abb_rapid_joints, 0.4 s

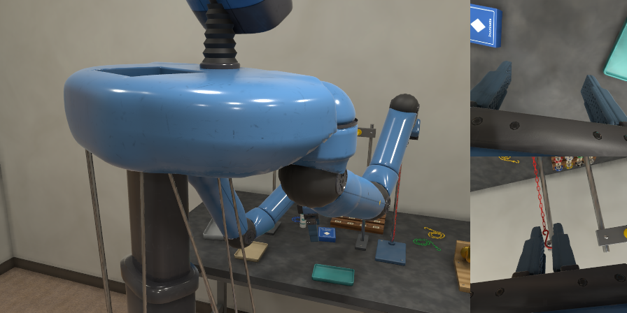R joints -20 60 76 10 -84 -9, 775 75 427, 66 43 -62, -54 84 0, 15. L joints 6 22 98 2 -105 128, 597 260 98, 25 -1 -97, -71 -68 -17, 94. Torso joints 631. Base. Camera -447 -727 742, 56 79 -26, 82 -58 0
T_ROB_R: MoveAbsJ [-19.7,59.8,75.5,10.5,-84.4,-9.1], vmax, fine, tool0;
T_ROB_R: g_MoveTo 15.1;
T_ROB_L: MoveAbsJ [5.9,21.7,97.5,2.3,-105.0,127.6], vmax, fine, tool0;
T_ROB_L: g_MoveTo 94.0;
Set_torso [631.4];
Set_base [0.0,0.0,0.0];

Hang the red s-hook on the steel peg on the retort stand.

T_ROB_R: MoveAbsJ [-19.5,61.4,71.8,10.6,-82.3,-9.6], vmax, fine, tool0;
T_ROB_R: g_MoveTo 12.8;
Set_base [0.1,-0.1,0.0];
